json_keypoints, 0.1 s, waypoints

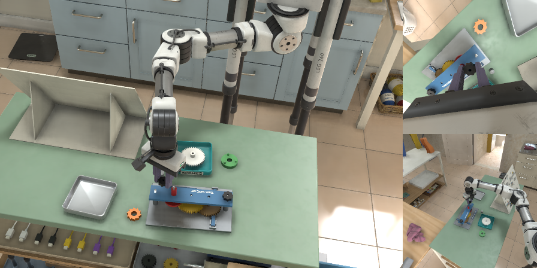R 789 -245 982, 1 -1 -100, -33 -95 1, 26. Base. Camera 1568 -28 2008, -69 -11 -72, -21 98 6
{"arm": {"points": [787.8, -244.5, 1101.5, 796.3, -223.7, 981.4, 781.2, -267.2, 981.6]}, "base": [0.0, 0.0, 0.000]}

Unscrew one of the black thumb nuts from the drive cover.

{"arm": {"points": [780.8, -193.8, 1104.1, 786.3, -185.7, 984.1, 775.4, -202.5, 984.1]}, "base": [-0.1, 0.3, 0.000]}
